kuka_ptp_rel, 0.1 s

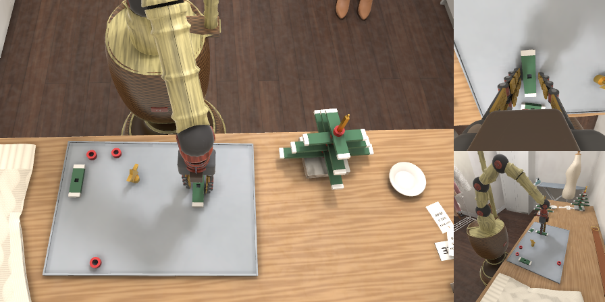R joints -16 12 30 94 -1 44 18, 561 146 38, 1 -1 -100, -4 -100 1, 43. Torso joints 148. Base. Camera 954 174 1080, -43 5 -90, 3 100 4

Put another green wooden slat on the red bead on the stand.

; hold
